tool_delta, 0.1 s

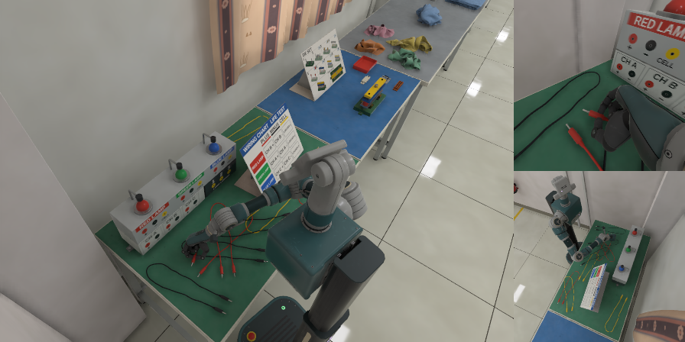R -189 1224 582, -9 88 -46, -99 -1 17, 1, tips 18 35 106, 19 57 107, 7 44 63, -10 42 57, -22 41 52. Base. Camera 1249, 4 76 65, 100 -5 0

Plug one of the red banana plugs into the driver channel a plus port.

R500500481507498504499t501503499i501496498m500501499r499501499l500501499 B500500500
